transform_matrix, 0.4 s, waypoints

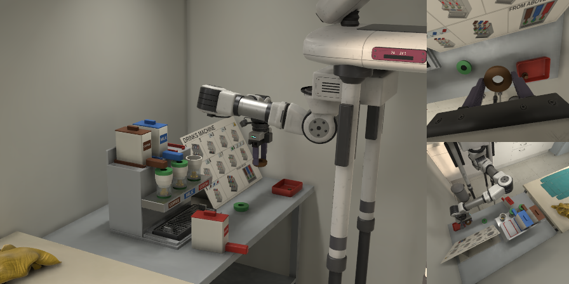R 580 -307 160, 0 0 -100, -2 -100 0, 57. Base. Camera -329 1718 878, 46 -84 -28, -88 -48 0
matrix: 1.000 -0.025 -0.003 0.580 -0.025 -1.000 0.000 -0.307 -0.003 0.000 -1.000 0.160; gripper: 0.057
base: 0.000 0.000 0.000

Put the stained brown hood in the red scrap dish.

matrix: 1.000 -0.024 0.005 0.523 -0.024 -1.000 0.005 -0.433 0.004 -0.005 -1.000 0.078; gripper: 0.053
